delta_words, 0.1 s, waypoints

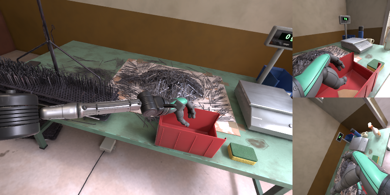R 247 -47 227, -38 6 92, 89 31 34, 96, tips 15 -12 123, 21 106 124, 4 106 125, -13 107 122, -28 104 102. L 217 425 438, 62 78 -8, -49 31 -81, 26, tips 15 -26 124, 24 -67 125, 6 -67 125, -10 -40 66, -22 -39 59. Camera 537, 7 60 79, 99 -11 0

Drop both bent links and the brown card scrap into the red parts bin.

R left 1 up 1 L left 6 up 17 away 1 tipaway 0 open 17t500511500i500489500m500489500r500500500l500500500
